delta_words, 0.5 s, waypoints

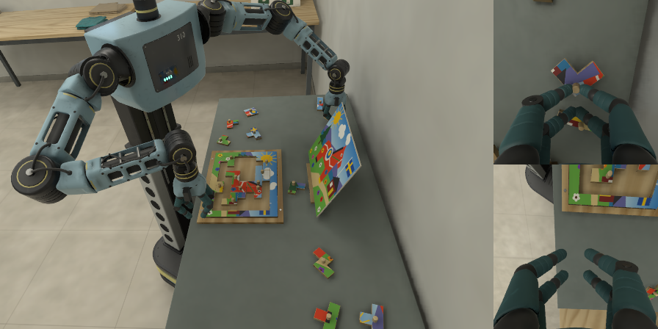R -194 685 591, 0 100 -1, 100 0 0, 24, tips 18 -20 131, 19 20 131, -19 19 131, -19 -19 131. L 308 806 1161, 1 100 0, 99 0 -12, 6, tips 19 12 130, 19 -11 131, -19 -5 129, -19 6 128. Base. Camera 855, -5 67 74, 100 8 0

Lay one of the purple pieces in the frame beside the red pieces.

R left 1 open 1t500500500i500500500m500500499r500500500 L left 161 up 22 near 101 ccw 18 close 6t500489495i500518492m500511494r500489494 B500500500
